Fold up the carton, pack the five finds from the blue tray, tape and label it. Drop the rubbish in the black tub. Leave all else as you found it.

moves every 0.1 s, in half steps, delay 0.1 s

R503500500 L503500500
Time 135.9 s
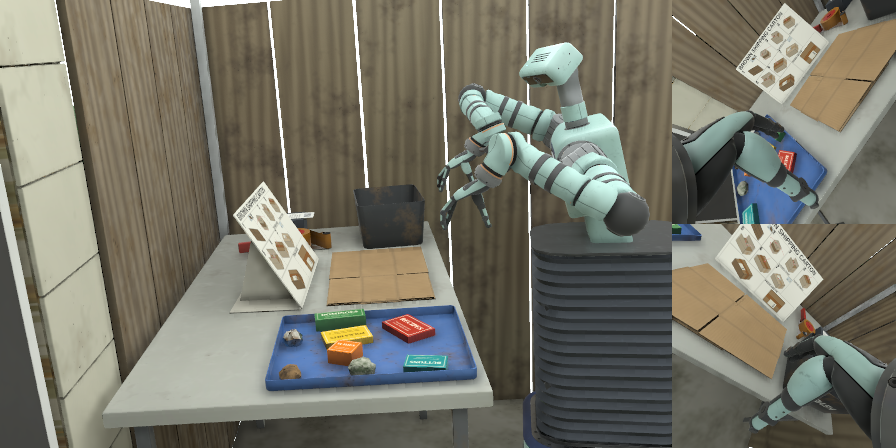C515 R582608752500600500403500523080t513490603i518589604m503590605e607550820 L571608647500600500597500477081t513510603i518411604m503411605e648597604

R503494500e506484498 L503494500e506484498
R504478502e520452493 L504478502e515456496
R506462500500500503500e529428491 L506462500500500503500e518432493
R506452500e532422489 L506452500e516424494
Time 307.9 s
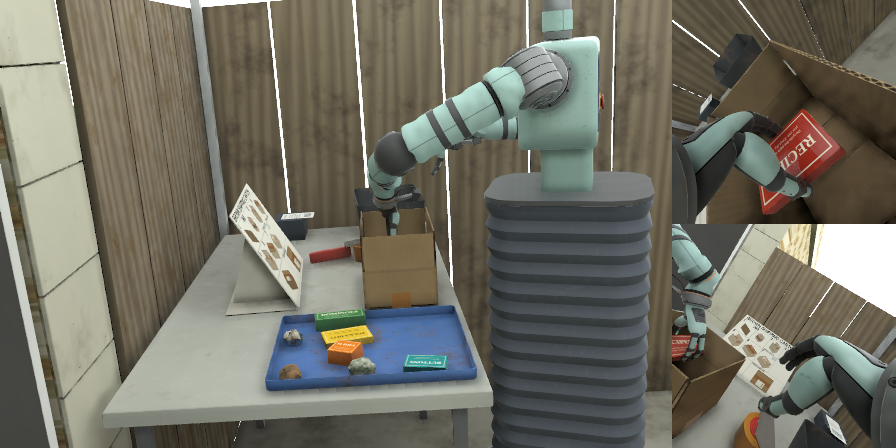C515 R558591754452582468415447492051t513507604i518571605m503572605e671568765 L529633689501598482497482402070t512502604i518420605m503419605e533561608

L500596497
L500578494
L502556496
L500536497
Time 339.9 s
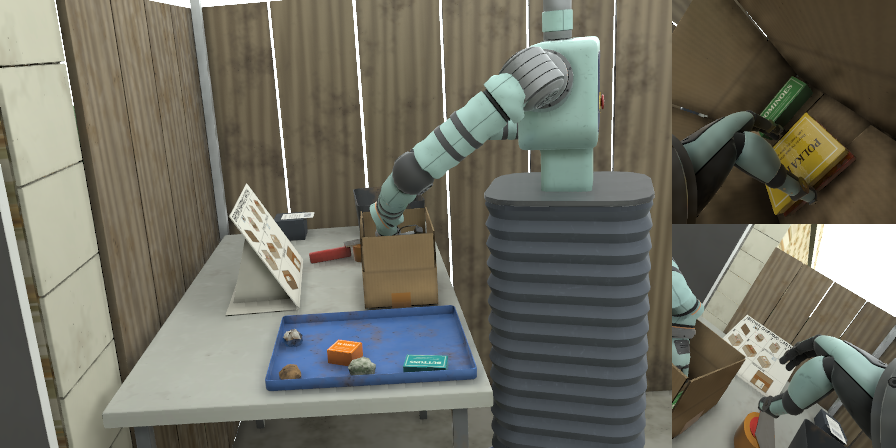C515 R558591754452582468415447492051t513507604i518571605m503572605e670568765 L529652691500599483497483402080t513507604i518416606m503414606e539568614

L500458497
L502436499
L502420499e466452481
L500408497
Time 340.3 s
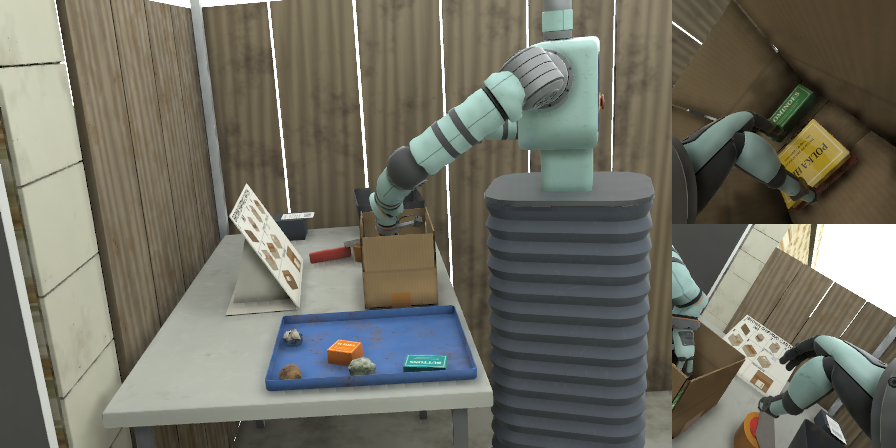C515 R558591754452582468415447492051t513507604i518571605m503572605e670568765 L529643691499599483497483401080t513507604i518416606m503414606e535564610

L502398499
L500394500
L500396500
L502420499
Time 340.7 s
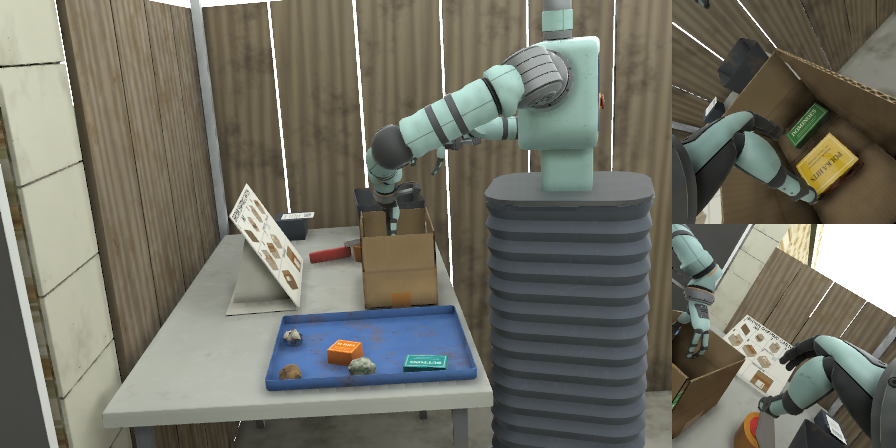C515 R558591754452582468415447492051t513507604i518571605m503572605e670568765 L529621691499599483497483401080t513507604i518416606m503414606e527551606

L502448499
L502474499
L502492499
hold
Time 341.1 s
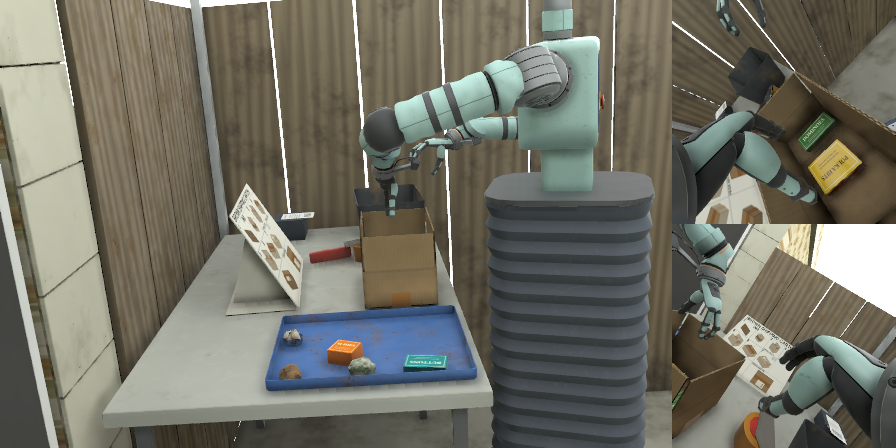C515 R558591754452582468415447492051t513507604i518571605m503572605e670568765 L529608691499599483497483401080t513507604i518416606m503414606e524543605

hold
L500494466503502497500t500496500i500499499m500502499
L499490433508506494500t500494500i500501499m500504499
L498490405512506490500i500501499
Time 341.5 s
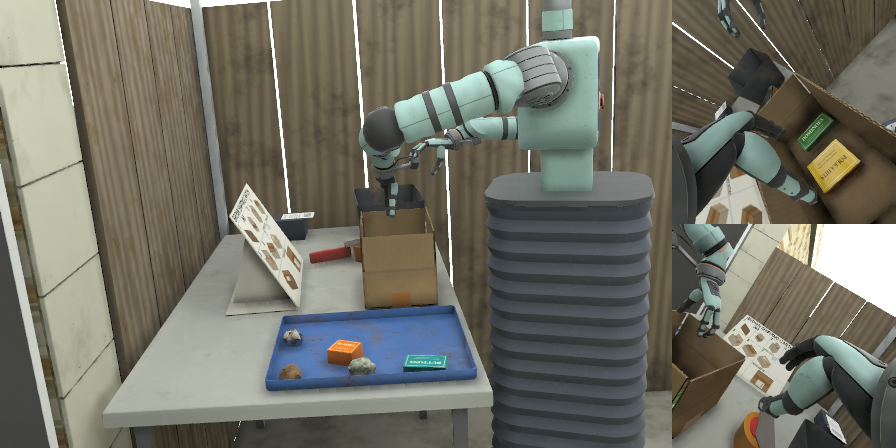C515 R558591754452582468415447492051t513507604i518571605m503572605e670568765 L529607688500599484496484401079t513506604i518416606m503414606e524543601

L496494386515506487500i500499499m500505500
L498500376515508487500
L498506374515508487500i500497498
L498514374514508488500t500498500i500494498
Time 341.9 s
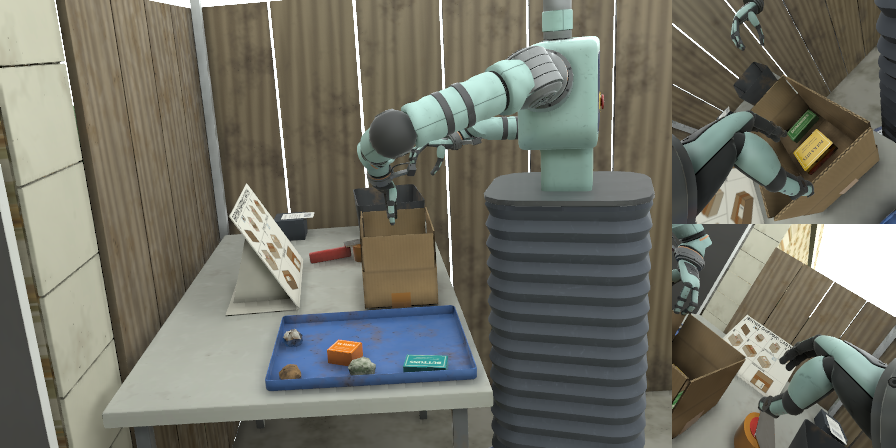C515 R558591754452582468415447492051t513507604i518571605m503572605e670568765 L529606665507600494490495401069t513501604i518421607m503419605e528542575

L498520374511508491500t500491501i500498499m500503500
L500528375510508494500t500500501i500497498m501500500
L503536375507508496500t500502500m500499500
L502540378504506499500
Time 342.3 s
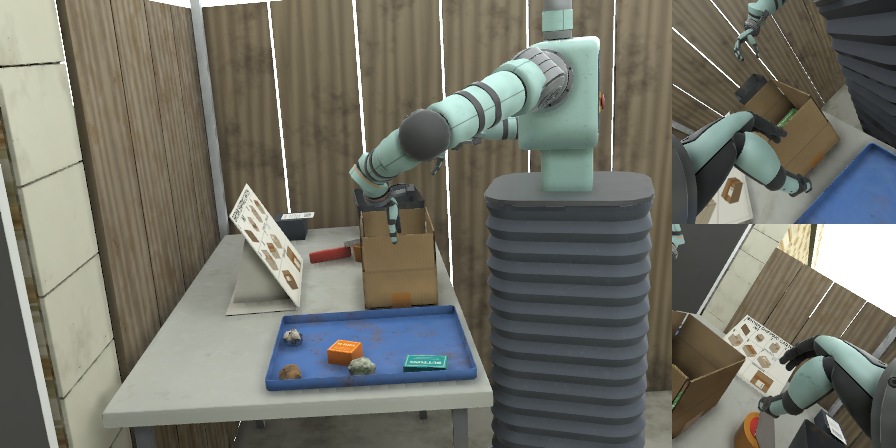C515 R558591754452582468415447492051t513507604i518571605m503572605e670568765 L528610638514599504484506401063t513497605i517421607m503422605e541541552

L502544381504504502500m500499500
L503550382501504504500
L506554386500504506500
L508558389498504507500t500493501m500503500e539498472
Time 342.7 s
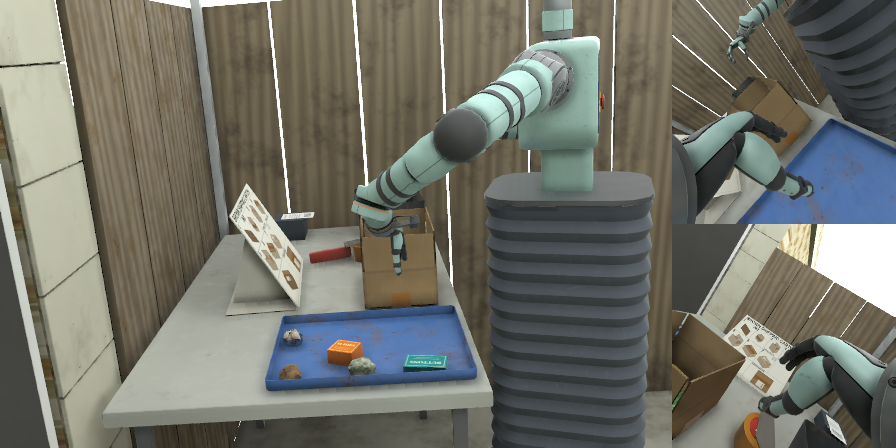C515 R558591753452582468415447492051t513507604i518571605m503572605e670568765 L529619611512599507480509402068t513501604i517421607m503420605e554540539

L510560390495502509500t500485501i500501500m500505500e532498479
L509562393493502511500t501479500i500506501m500507500
L511562397493502511500i500506501
L514558410492502509500t500512499i501497498m500496500
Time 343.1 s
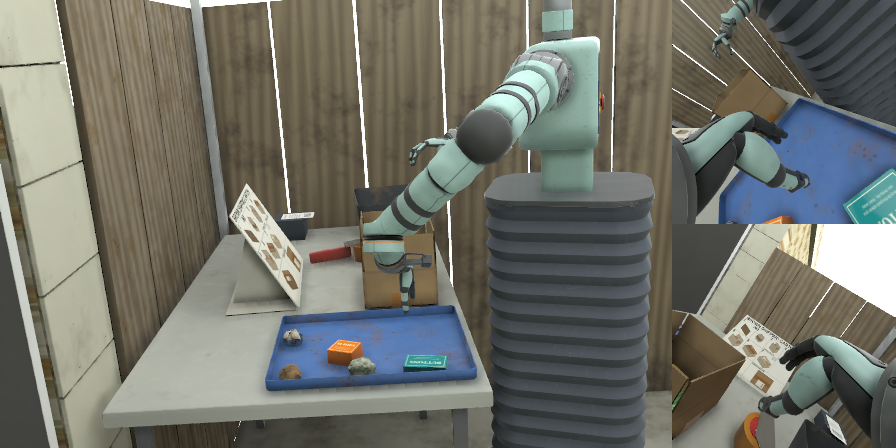C515 R558591753452582468415447492051t513507604i518571605m503572605e670568765 L530632587506600505478506403052t513489605i517425608m504424605e563540534

L511548429492502509500i501496498
L505528459i500495498
L503510487i500494497
Li500496498
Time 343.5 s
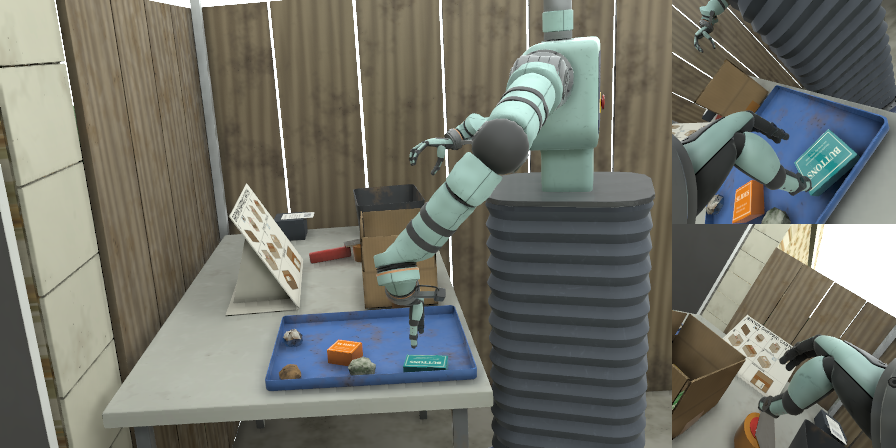C515 R558591753452582468415447492051t513507604i518571605m503572605e670568765 L532642571500600501477501403063t513499605i517427608m504421605e568545532

Li500495498
hold
Li500498499
hold
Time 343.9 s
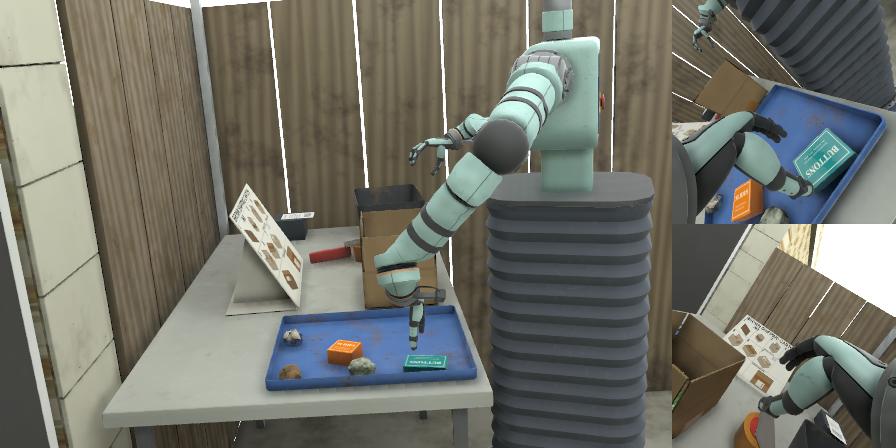C515 R558591753452582468415447492051t513507604i518571605m503572605e670568765 L532642571500600500477500403068t513501604i517421606m504421605e567544532

L500500503
hold
hold
hold
L497524505500498500500
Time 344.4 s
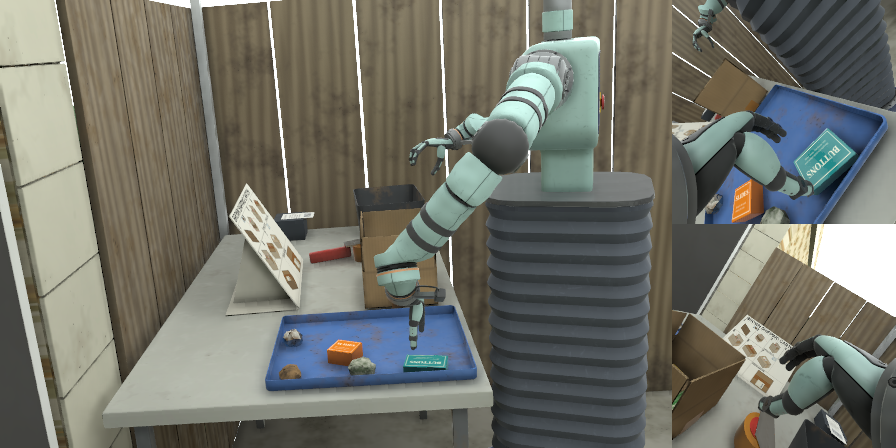C515 R558591753452582468415447492051t513507604i518571605m503572605e670568765 L532642571500600500477500403068t513501604i517421605m504421605e567544532

L494548508
L495552507
L500546503
L501534502
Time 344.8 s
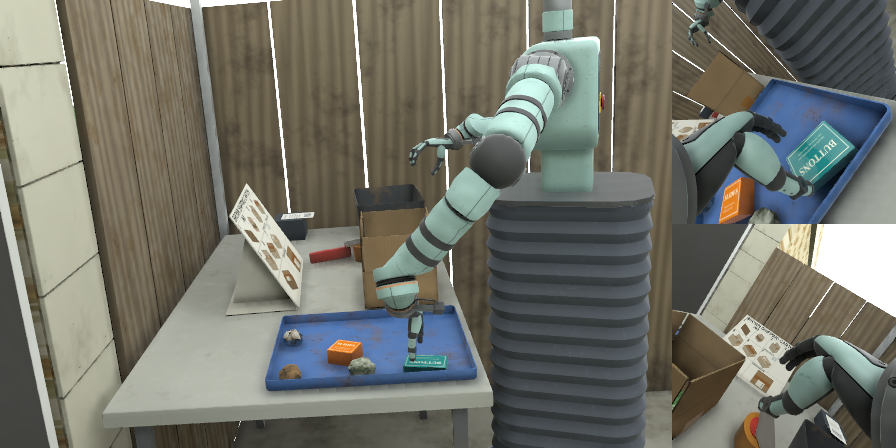C515 R558591753452582468415447492051t513507604i518571605m503572605e670568765 L531650572501600501477501403068t513501604i517421605m504421605e567552535

L501520502
L500510500
L500504500
L501502504
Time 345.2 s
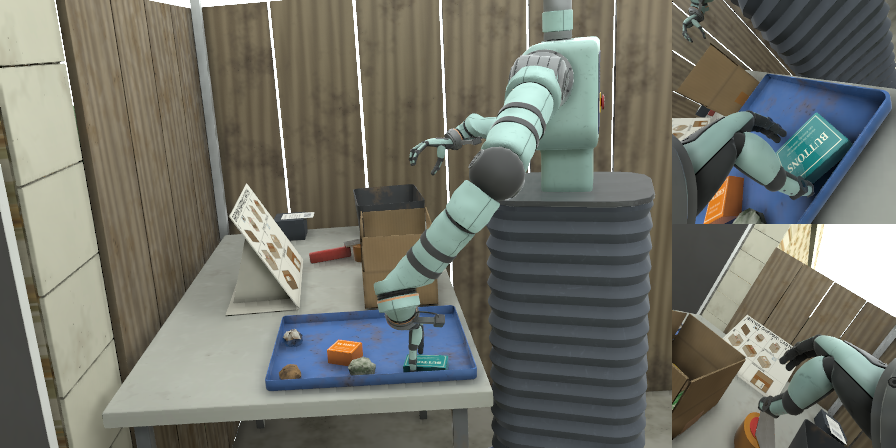C515 R558591753452582468415447492051t513507604i518571605m503572605e670568765 L531655573500600500477501403068t513501604i517421605m504421605e567557537

L503500510
L505500512
L503502510
L501504507
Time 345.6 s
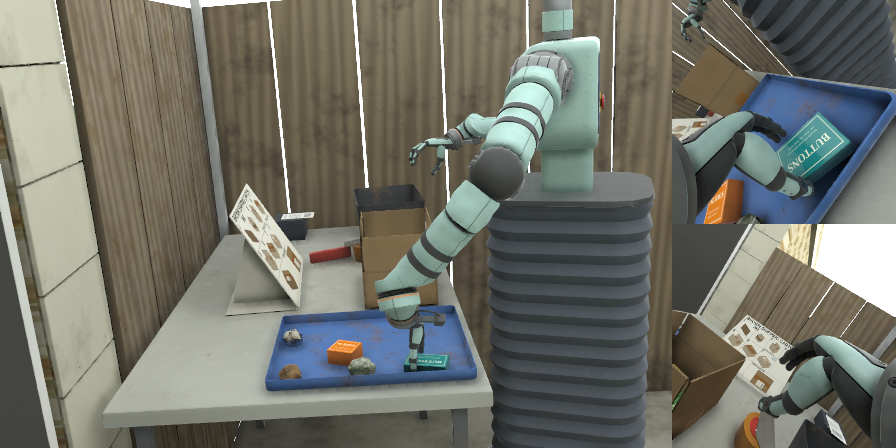C515 R558591753452582468415447492051t513507604i518571605m503572605e670568765 L532655574500600500477500403068t513501604i517421605m504421605e567557537

L500504503
L500510500e494502505
L500514500
L501510502
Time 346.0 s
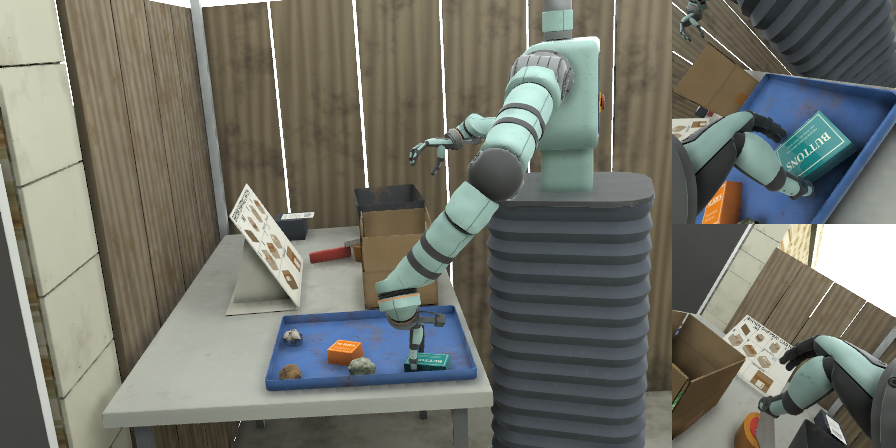C515 R558591753452582468415447492051t513507604i518571605m503572605e670568765 L532657575500600500477500403068t513501604i517421605m504421605e566558538

hold
hold
hold
Lt500499500i500505500m500505500
hold
